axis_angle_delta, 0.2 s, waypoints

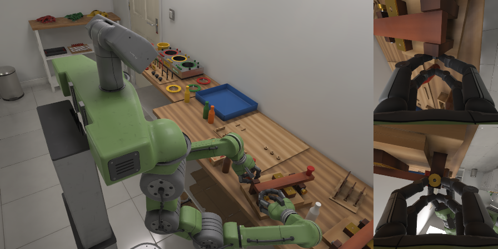R 522 -234 108, 30 86 -41, -95 23 -21, 20, tips 18 -20 146, 18 17 146, -18 6 143, -18 -6 143. L 551 -117 93, 50 -13 -86, -83 20 -51, 8, tips 18 12 145, 18 -13 145, -18 -6 145, -18 4 145. Base. Camera -140 -634 961, 44 67 -59, 85 -52 4

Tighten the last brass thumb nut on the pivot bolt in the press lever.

right position: 0.9 -0.2 -0.2; rotation: 0.23 0.97 0.00 28.8; gripper: 0.5; thumb: 0.0 1.5 -0.5; index: 0.0 -1.9 -0.8; middle: 0.0 -1.0 -0.4; ring: 0.0 1.0 -0.4
left position: 0.0 0.0 0.0; gripper: 0.0; thumb: 0.0 -1.5 -0.7; index: 0.0 2.2 -1.1; middle: 0.0 2.2 -1.2; ring: 0.0 -2.1 -1.2
base: 0.0 0.0 0.0
